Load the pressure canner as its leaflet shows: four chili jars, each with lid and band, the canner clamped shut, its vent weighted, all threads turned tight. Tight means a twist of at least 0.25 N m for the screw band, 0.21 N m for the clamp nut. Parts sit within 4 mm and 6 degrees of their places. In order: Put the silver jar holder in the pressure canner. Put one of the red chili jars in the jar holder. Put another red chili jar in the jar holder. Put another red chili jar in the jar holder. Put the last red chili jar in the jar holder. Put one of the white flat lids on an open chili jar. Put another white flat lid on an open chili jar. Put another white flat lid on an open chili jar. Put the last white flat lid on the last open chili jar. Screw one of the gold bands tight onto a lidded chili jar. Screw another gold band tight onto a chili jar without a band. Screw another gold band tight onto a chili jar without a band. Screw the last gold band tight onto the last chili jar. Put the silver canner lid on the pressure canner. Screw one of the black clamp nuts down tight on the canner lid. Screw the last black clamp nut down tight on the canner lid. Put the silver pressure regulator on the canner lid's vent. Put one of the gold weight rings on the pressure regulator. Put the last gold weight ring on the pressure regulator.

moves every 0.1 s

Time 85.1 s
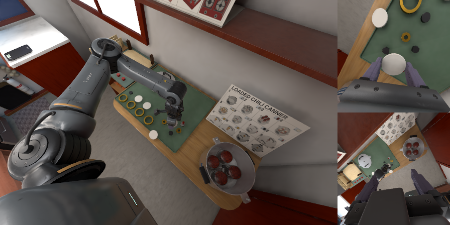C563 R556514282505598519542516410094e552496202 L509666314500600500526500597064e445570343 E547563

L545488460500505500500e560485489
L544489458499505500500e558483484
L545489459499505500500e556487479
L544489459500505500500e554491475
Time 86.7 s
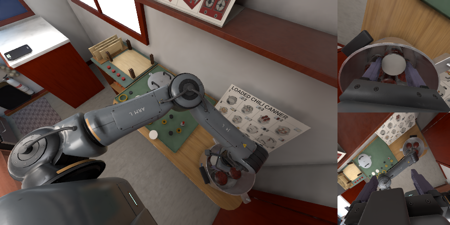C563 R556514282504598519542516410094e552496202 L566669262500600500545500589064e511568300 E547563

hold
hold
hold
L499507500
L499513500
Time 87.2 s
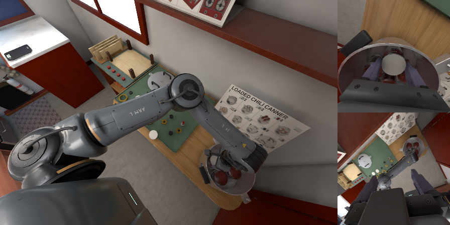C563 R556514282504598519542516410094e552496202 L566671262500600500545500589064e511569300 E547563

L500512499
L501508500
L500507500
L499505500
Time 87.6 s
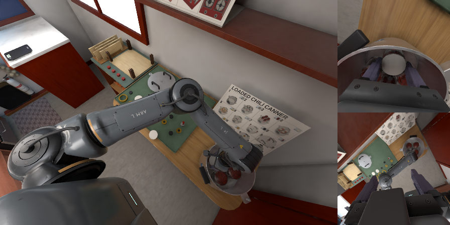C563 R556514282504598519542516410094e552496202 L566675262500600500545500589064e512572299 E547563

L500502500
hold
hold
L500501500500500500516
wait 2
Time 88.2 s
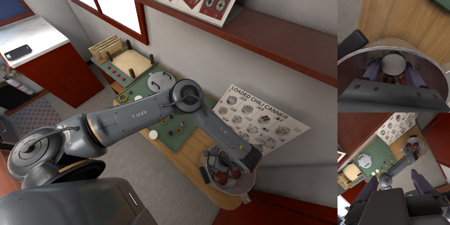C563 R556514282504598519542516410094e552496202 L566676262500600500545500589064e512572299 E547563

hold
hold
hold
L500498500
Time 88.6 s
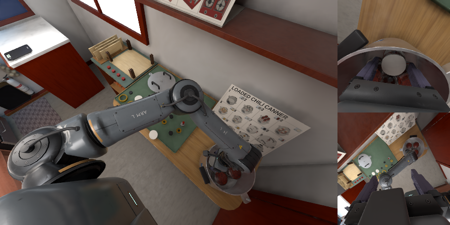C563 R556514282504598519542516410094e552496202 L566676262500600500545500589080e512572299 E547563

L499489500
L499478501
L495465505500502500500e494474510
L488458511500503500500
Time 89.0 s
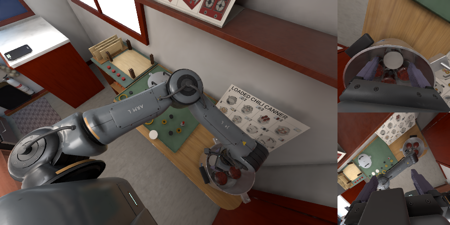C563 R556515282505598519542516410094e552496202 L564664263501600500547499588080e510566302 E547563

L476466524500506501500
L463481535500510501500
L456495541500512500500
L454505542499512500500e458493541
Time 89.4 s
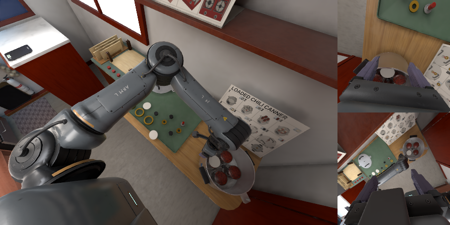C563 R556515282504598519542516410094e552496202 L548658279501600500560499580080e497558318 E547563

L455509542499512501500e458493535
L455510543500512501500
L455511542500511500500
L454513542500511500500
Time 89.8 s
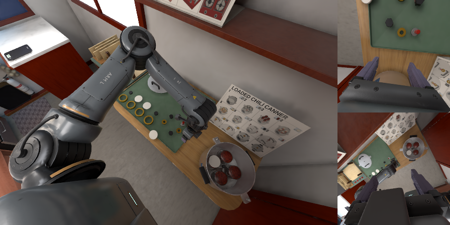C563 R556514282504598519542516410094e552496202 L527662297501600499573500568080e477556332 E547563

L455513542500512501500e452499522
L456512542500512501500e451501518
L456512543501512500500e444511517
L454512542500512500500e438519514
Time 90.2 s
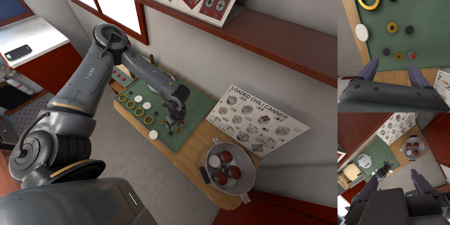C563 R556514282504598519542516410094e552496202 L507667316500600500584500554080e454559341 E547563

L455512542500511500500e440518508
L455513542500511500500e441516503
L455512542501512500500e445516498
L455512542501512500500
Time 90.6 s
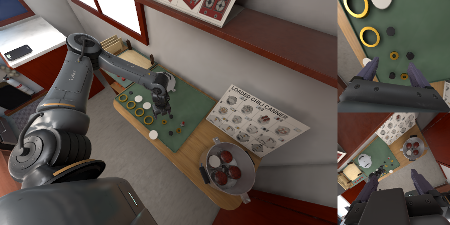C563 R556514282504598519542516410094e552496202 L487673335500600500593500538080e427566343 E547563

L455512542500512500500e453511492
L455512542500512500500
L455512542500512500500
L456512542501512500500
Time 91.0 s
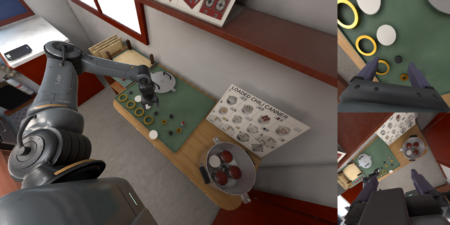C563 R556514282504598519542516410094e552496202 L467678353500600499598500520080e408569338 E547563

L456512543501512500500
L455512542500512500500
L456511541500512500500
L459511538501511500500
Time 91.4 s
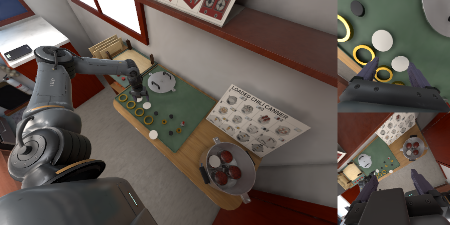C563 R556514282504598519542516410094e552496202 L447683372500600499600500502080e400571335 E547563

L468509531501509500500
L477506522500506500500
L487503513500504500500
L493502507
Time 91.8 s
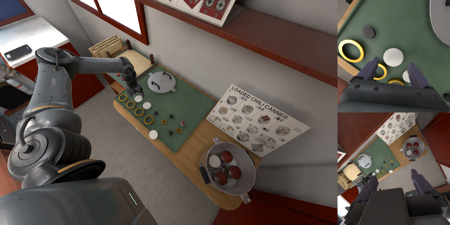C563 R556514282504598519542516410094e552496202 L438686380500600499600500494080e399572335 E547563

hold
hold
hold
hold
L500509500
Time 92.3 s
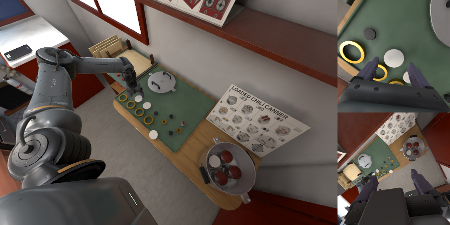C563 R556514282504598519542516410094e552496202 L438686380500600499600500494080e399573335 E547563

L500518500
L501519500
L501515501e505508500
L500511500501500500500
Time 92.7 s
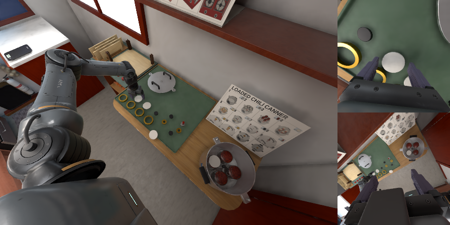C563 R556514282504598519542516410094e552496202 L438693381500600499600500494080e403576336 E547563

L499508499
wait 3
L500500500500500500460
L500500500500500500460
L500500500500500500460
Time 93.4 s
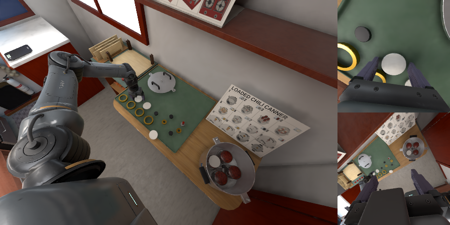C563 R556514282504598519542516410094e552496202 L438696380500600500600500494080e403577336 E547563

hold
hold
L500500500500500500460
L500500500500500500490
L500500500500500500490
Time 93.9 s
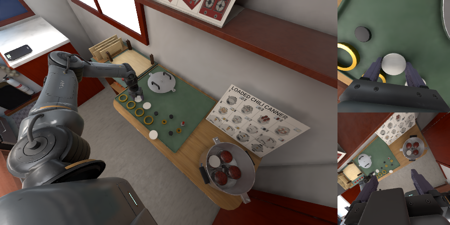C563 R556514282504598519542516410094e552496202 L438696380500600500600500494063e403577336 E547563

L500497500500500500490
L500491500
L500484501
L500479500
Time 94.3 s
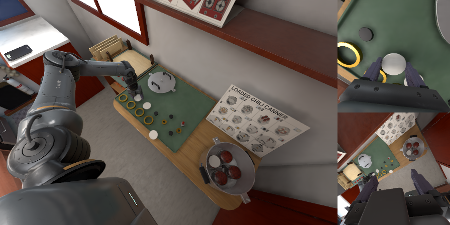C563 R556514282504598519542516410094e552496202 L438691381500600500600500494063e401576335 E547563

L500479500
L500484500
L500490500
hold
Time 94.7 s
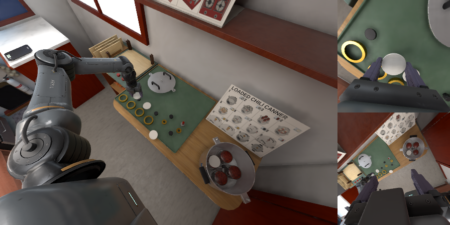C563 R556514282504598519542516410094e552496202 L438685381500600500600500494063e398574334 E547563

hold
hold
B499496502
B498486509
B496471518
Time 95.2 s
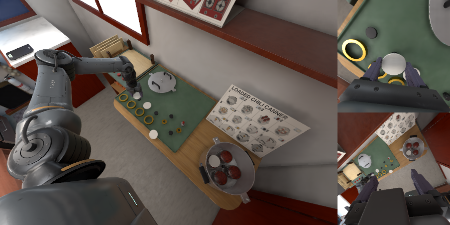C563 R556514282504598519542516410094e552496202 L438684381500600500600500494063e398574334 E547563

B494458526
B492449532
B492444536
L500500499 B492443536
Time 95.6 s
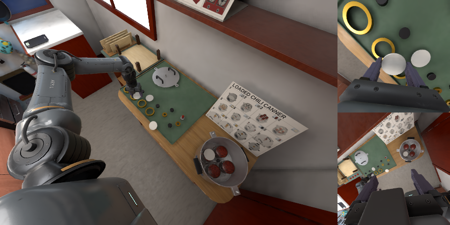C563 R556514282505598519542516410094e554496200 L438684381500600500600500494063e398574330 E547563

B493447533
B494456528
B495468521
B497483512
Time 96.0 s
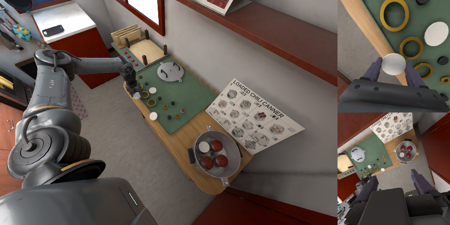C563 R556514282505598519542515410094e552496202 L438684380500600500600500494063e398574334 E547563

hold
hold
hold
hold
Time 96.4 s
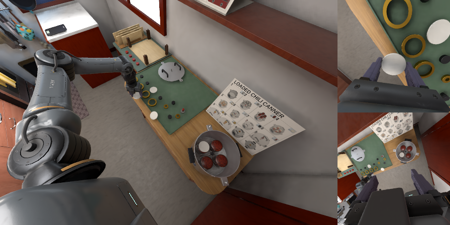C563 R556514282504598519542516410094e552496202 L438684381500600500600500494063e398574334 E547563

hold
L508498495500501500500
L517495488500502500500
L527492481500503500500
